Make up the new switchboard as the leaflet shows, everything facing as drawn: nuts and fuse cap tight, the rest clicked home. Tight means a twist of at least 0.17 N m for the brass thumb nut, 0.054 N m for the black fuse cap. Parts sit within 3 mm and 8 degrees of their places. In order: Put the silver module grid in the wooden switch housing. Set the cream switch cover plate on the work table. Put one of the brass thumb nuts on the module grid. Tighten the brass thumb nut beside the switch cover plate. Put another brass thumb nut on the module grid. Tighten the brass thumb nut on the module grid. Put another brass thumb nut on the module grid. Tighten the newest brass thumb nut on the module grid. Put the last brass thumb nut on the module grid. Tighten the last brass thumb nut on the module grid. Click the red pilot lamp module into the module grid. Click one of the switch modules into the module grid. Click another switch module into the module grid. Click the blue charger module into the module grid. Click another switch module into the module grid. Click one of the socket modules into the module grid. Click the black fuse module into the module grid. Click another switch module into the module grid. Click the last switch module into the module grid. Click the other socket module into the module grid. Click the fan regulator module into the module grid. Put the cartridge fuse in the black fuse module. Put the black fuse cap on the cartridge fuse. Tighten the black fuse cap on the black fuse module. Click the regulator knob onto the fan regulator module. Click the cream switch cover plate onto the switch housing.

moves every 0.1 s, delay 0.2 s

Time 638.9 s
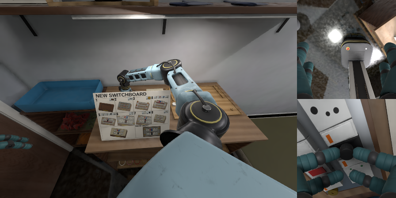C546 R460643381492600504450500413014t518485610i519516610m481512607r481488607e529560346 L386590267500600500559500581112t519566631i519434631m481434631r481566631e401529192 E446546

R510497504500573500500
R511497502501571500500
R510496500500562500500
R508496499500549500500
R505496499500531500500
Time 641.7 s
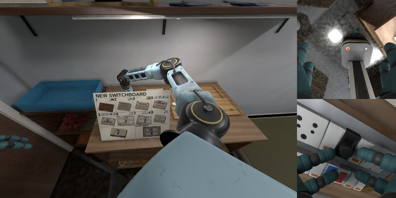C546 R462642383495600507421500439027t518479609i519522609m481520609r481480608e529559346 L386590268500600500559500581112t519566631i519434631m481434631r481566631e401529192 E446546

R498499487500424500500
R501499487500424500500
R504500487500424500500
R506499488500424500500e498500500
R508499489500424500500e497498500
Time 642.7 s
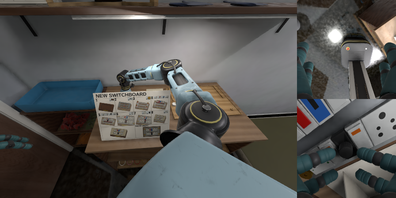C546 R463642374497600492592500461026t518478609i519521609m481521609r481479609e529561346 L385590268500600500559500581112t519566631i519434631m481434631r481566631e401529192 E446546

R512499503500424499500
R511499505500424499500
R509499507500424499500
R507499508500424500500
R505499510500424500500e498499500
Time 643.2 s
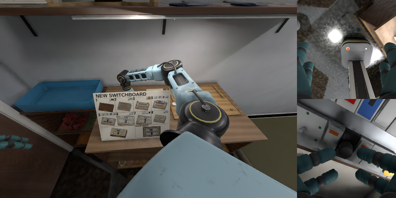C546 R468642375505600493580500560026t518478609i519521609m481521609r481479609e530561346 L385590268500600500559500581112t519566631i519434631m481434631r481566631e401529192 E446546

R503499511500424500500e497496500
R501499511500424499500
R498499511500424499500
R496499509500426499500
R495499507500436500500
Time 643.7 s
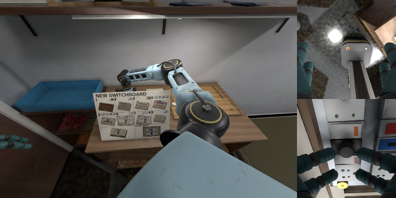C546 R469642380508600501489500599026t518478609i519521609m481521609r481479609e530561346 L385590268500600500559500581112t519566631i519434631m481434631r481566631e401529192 E446546

R495499505500449500500
R497499503500468500500
R498499501500483500500
hold
hold
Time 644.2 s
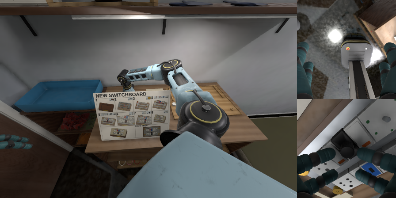C546 R468642383505600507419500559026t518478609i519521609m481521609r481479609e529561346 L385590268500600500559500581112t519566631i519434631m481434631r481566631e401529192 E446546

hold
hold
R501499498501502500500t500505500i500495500m500495500r500505500
R501499498501503500500
R501499498500504500500t500505500i500495500
R501499498500506500500t500501500i500499500m500499500r500501500
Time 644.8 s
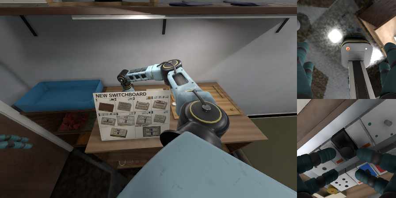C546 R467642383505600507416500555023t518481609i519519609m481519609r481481609e529561346 L385590268500600500559500581112t519566631i519434631m481434631r481566631e401529192 E446546

R502499497500515500500t500502498i500497498m500497498r500503498
R504499496500526500500t500503498i500495497m500495497r500505497
R505499493500544500500t500503498i500494496
R506499491500558500500t500504499i500494497m500495498r500505498
R506499488500568500500i500494497
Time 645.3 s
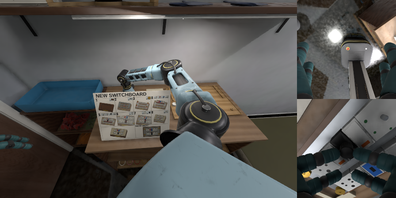C546 R468642383506600506429500570015t518485608i519516608m481514607r481486607e529561346 L386590268500600500559500581112t519566631i519434631m481434631r481566631e401529192 E446546

R504499487501573500500m500497499e498499500
R502499486501575500500i500496499m500500501r500500501e498498500
R499499486500575500500t500502499e497499500
R497499487500575500500t500501500i500497500m500502502r500498502e497501500
R494500488500575500500i500498499e498500499
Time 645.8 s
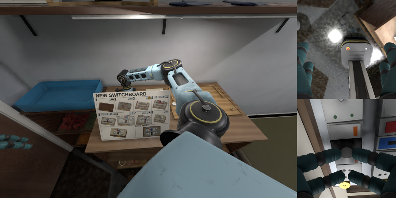C546 R469642378509600498524500597013t518486608i519515608m481510606r481490606e530561346 L386590268500600500559500581112t519566631i519434631m481434631r481566631e401529192 E446546

R492500490500575500500i500498499m500502501r500498501
R491500492500575500500m500502501r500498501
R490500494500575501500t500501500i500499500m500502501r500498501
R489500496500575500500m500502501r500498501
R489500499500575500500
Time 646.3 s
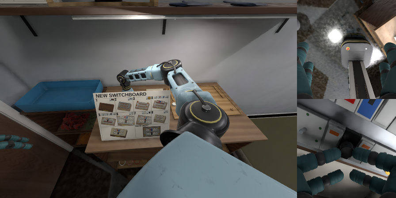C546 R466642374504600492592500539013t519486609i519515609m481512608r481488608e529561346 L386590268500600500559500581112t519566631i519434631m481434631r481566631e401529192 E446546

R489500501500575500500
R490500504500575500500
R491500506501575500500i500498499e496499500
R493500507501576501500e496497501
R495499509501576501500r500501500
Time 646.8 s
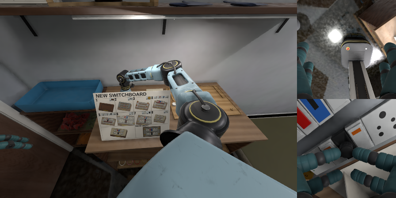C546 R462642375495600493581500442014t519485609i519515609m481514608r481486608e529562346 L386590268500600500559500581112t519566631i519434631m481434631r481566631e401529192 E446546

R497499510500576501500t500501499m500499500
R500500510500575501500
R502500511500575501500
R504499510500575500500
R506499509500575500500t500502499
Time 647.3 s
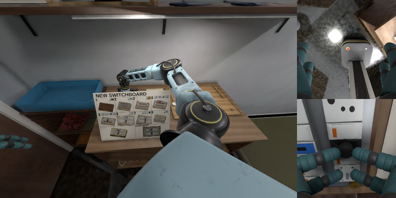C546 R460642379491600501491500400014t519485609i519515609m481513608r481487608e529560346 L386589268500600500559500581112t519566631i519434631m481434631r481566631e401529192 E446546

R508499508501575500500e495497500
R510499506501575500500e496496500
R511499504501574500500e496497500
R511499502501564501500e496498501
R509499500501551501500
